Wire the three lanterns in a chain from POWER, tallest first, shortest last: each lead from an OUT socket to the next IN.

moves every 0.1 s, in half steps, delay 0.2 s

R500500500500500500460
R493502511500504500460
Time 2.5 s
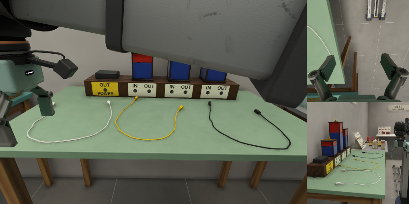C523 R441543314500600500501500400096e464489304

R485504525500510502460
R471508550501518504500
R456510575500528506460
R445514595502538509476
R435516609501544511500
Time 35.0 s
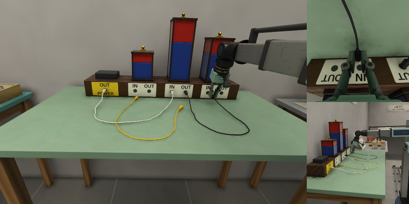C523 R579565434500596529400500500013e581510393

hold
R500500500
hold
R500500502
R500500508
R500500516
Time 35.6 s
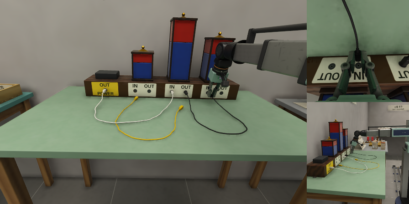C523 R578565435500595530400500499013e581510393

R500498523
R500498525
R500500523
R501500521
R501500519
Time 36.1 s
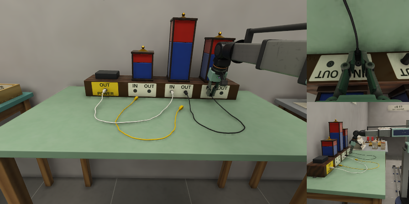C523 R578565439500596530400500499013e581510397

R499500518502500500500
R499500520
R500500523504502499500
R499500527
R500500525504500499500
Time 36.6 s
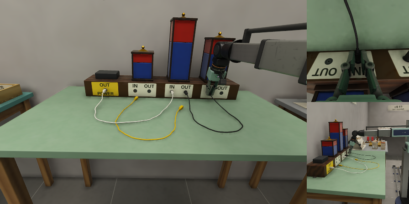C523 R578565442500595530400500499013e581510400

hold
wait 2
R500500516
R499500510504500501500
R500500502502500500500
R501500496
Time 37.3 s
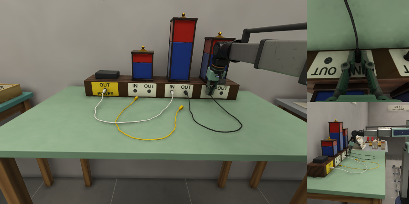C523 R578565442500596530400500500013e581510401

R501500494500500500500
hold
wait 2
R500500498498500500521
R500500500
hold
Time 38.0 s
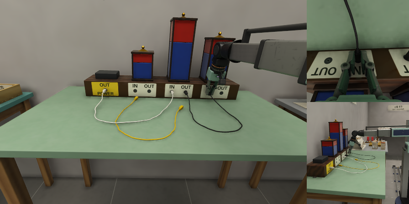C523 R578565442500595530400500499013e581510400

hold
hold
hold
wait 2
R499484496
R495468488500502500500
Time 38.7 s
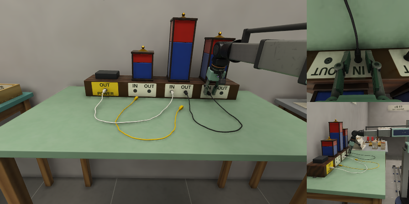C523 R578565442500596529400500499034e581510401

R476452471500508500500
R454448455500516500500
R425458437500526500500
R407472429500532500500
R394486423500536500500
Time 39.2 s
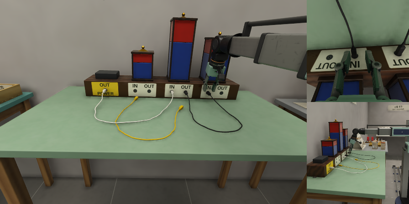C523 R572557436502596529400500507034e575503395

R390494422500538500500
R387500424500538500500
R387506424500538500500
R391512425500538500500
R399518429500536500500
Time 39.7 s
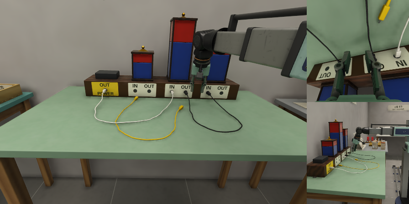C523 R551555421510596528405500532034e553502381

R414522439500530502500
R432522452500524502500
R457516468
hold
hold
